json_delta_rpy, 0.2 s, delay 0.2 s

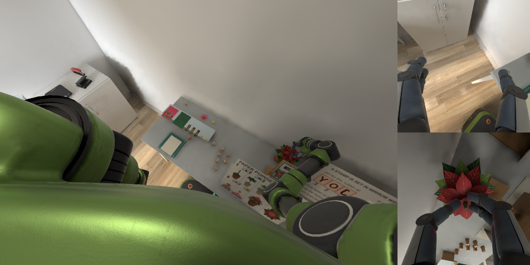R 513 -494 185, -2 -1 -100, -97 -25 3, 12, tips 0 -14 144, 12 14 146, -12 16 146. L 162 689 270, 53 46 -71, 68 -73 3, 126, tips 0 75 145, 12 -74 147, -12 -74 147. Base. Camera 91 18 1013, 41 12 -90, 29 -96 0

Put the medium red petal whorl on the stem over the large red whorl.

{"right": {"grip": 0.13, "thumb": {"thumb_x": 0.0, "thumb_y": -3.7, "thumb_z": 0.1}, "index": {"index_x": 0.0, "index_y": 3.1, "index_z": -0.1}, "middle": {"middle_x": 0.0, "middle_y": 3.6, "middle_z": 0.0}}}
